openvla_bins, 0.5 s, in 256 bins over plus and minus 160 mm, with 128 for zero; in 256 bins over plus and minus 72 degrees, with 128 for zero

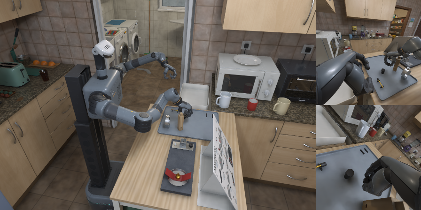R 193 71 1530, 1 83 56, 99 -7 9, 19, tips 16 28 123, 25 63 125, 6 65 124, -13 42 57. L 95 -202 1682, -9 99 -11, -95 -5 31, 12, tips 17 -26 108, 26 -66 109, 6 -44 74, -13 -40 66. Base. Camera 1005, 0 -83 -56

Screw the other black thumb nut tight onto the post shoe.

151 77 52 127 109 116 12 128 128 128 128 128 128 128 128 128 128 128 128 128 128 128 128 128 128 33 128 128 128 128 128 128 128 128 128 128 128 128 128 128 128
